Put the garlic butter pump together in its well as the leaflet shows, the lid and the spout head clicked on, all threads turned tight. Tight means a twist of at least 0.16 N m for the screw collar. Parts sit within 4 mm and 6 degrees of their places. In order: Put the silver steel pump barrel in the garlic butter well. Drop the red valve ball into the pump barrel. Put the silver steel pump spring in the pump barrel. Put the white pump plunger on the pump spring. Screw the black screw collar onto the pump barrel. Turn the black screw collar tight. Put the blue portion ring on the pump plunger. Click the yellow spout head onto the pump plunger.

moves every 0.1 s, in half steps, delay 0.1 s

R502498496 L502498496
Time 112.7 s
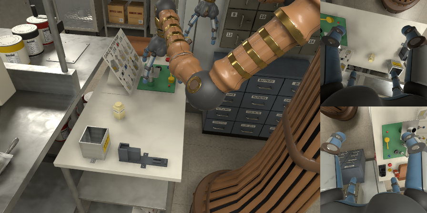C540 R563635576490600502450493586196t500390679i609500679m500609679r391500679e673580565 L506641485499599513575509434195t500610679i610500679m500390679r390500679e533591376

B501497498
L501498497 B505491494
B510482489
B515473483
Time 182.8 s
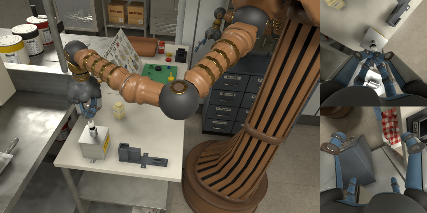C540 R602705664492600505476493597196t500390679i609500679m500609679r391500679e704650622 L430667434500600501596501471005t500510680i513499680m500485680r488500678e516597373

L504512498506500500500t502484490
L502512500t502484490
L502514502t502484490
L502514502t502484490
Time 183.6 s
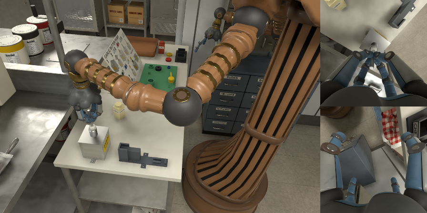C540 R602705664492600505476493597196t500390679i609500679m500609679r391500679e704650622 L430673434500600506596502471005t500510679i513499680m500485680r488500678e518603373

Lt502484491
L502498500t502484491
L502510500t502485491r519498488
L504526500t502485491e500510504
L504534500t502485491e500512504
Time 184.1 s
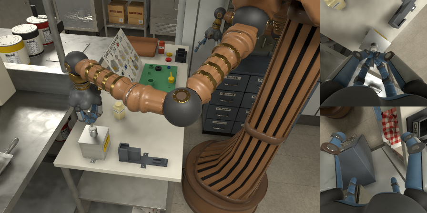C540 R602705664492600505476493597196t500390679i609500679m500609679r391500679e704650622 L430675434500600506596502471005t500510680i513499680m500485680r488500678e518603373

L502532498t502485491e500514504
L502528500t502485491e500516506
L502520500t502485491e500514506
L502510500t502485491e498506504
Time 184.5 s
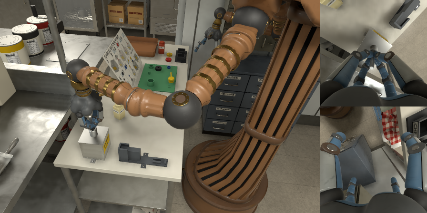C540 R602705664492600505476493597196t500390679i609500679m500609679r391500679e704650622 L430683434500600506596502471005t500510680i513499680m500485680r488500678e518606374

Lt502485491
Lt502485491
Lt502485491
Lt502488493i477499486m503523486r516499491
Lt501495497i491500495m501509495r506499496
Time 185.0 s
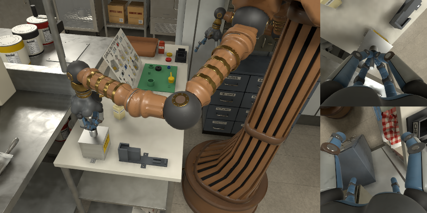C540 R602705664492600505476493597196t500390679i609500679m500609679r391500679e704650622 L430684434500600506596502471005t500510680i513499680m500485680r488500678e518607374

L504496500t500501500i501500500m500499500r499500500
Lt500501500i501500500m500499500
L502496500t500502500i501500500m500499500r498500500
Lt500502499i501500499m500498499r498500499
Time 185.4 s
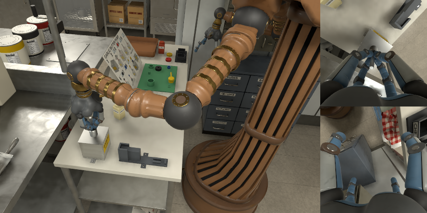C540 R602705664492600505476493597196t500390679i609500679m500609679r391500679e704650622 L430683434500600506596502471010t500512680i515499681m500482680r486500679e519607374

Lt500506499i504500499m500496499r495500499
Lt500511499i510500498m500490499r490500500
Lt500509500i508500500m500493500
Li505500500m500497500r495500501
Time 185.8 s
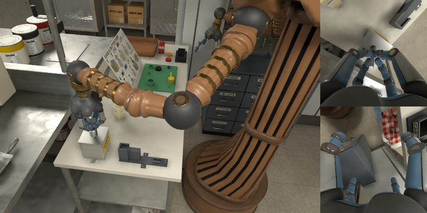C540 R602705664492600505476493597196t500390679i609500679m500609679r391500679e704650622 L430683434500600506596502471023t500520679i520499679m499477679r480500678e518607374

L502496500t500502500r498500501
L502478500t500507500i506501500m500496500r494500501
L504458500t500512500i512501500m501490500r489500500
L504446500t500516500i516500500m501484500r484500500
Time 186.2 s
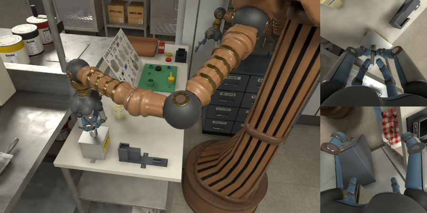C540 R602705664492600505476493597196t500390679i609500679m500609679r391500679e704650622 L430680434500600506596502471033t500526679i526500679m499474679r474500679e518606374

L504444502t500512500i514500500r486500500e492470496
L504440506t500507500m500491500r491500500e492466496
L507438514500498500500i504500500e492472498
L518446541500496504500e492478500
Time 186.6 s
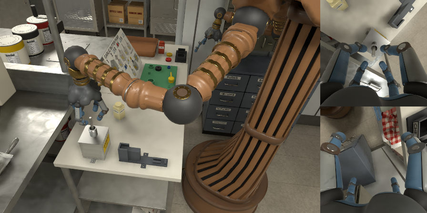C540 R602705664492600505476493597196t500390679i609500679m500609679r391500679e704650622 L430668435499600506596502471061t500541679i541500679m500460679r459500679e518600372

L530454572500494508500
L539470592499494514500
L542484599501494520500
L542496599502492526500e500526508
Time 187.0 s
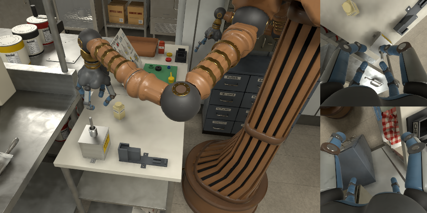C540 R602705664492600505476493597196t500390679i609500679m500609679r391500679e704650622 L437660451491599505596510476063t500541679i541500679m500459679r459500679e516598372

L542502597504492532500e504530506
L542506595508494535500e505542510
L542508595512494533500e507554514
L542510595516494531500e505562524
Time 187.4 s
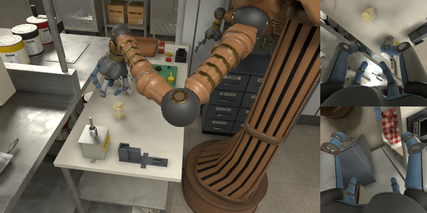C540 R602705664492600505476493597196t500390679i609500679m500609679r391500679e704650622 L445661472467594508592534482063t500541679i541500679m500458679r459500679e517604374

L542512597518494527500e502570530
L540516597519494521500e496572540
L540516597519492513500e491572548
L540516597520492505500e485566555
